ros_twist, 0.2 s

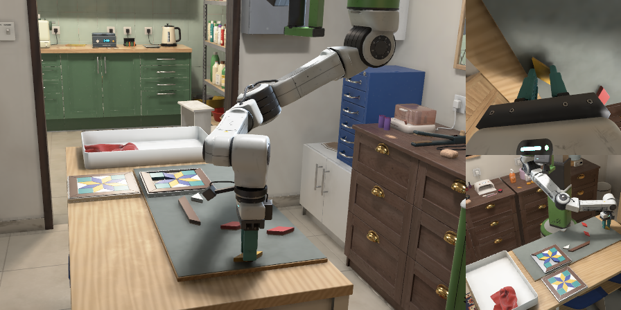R 252 573 32, 0 0 -100, 76 -65 0, 27. Base. Camera -450 1380 565, 66 -70 -28, -72 -69 2

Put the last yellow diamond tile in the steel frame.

twist: {linear: {x: 0.006, y: -0.002, z: 0.079}, angular: {x: 0.00, y: 0.00, z: 0.00}}
gripper: {position: 0.024}
cmd_vel: {linear: {x: 0.000, y: 0.000}, angular: {z: 0.00}}
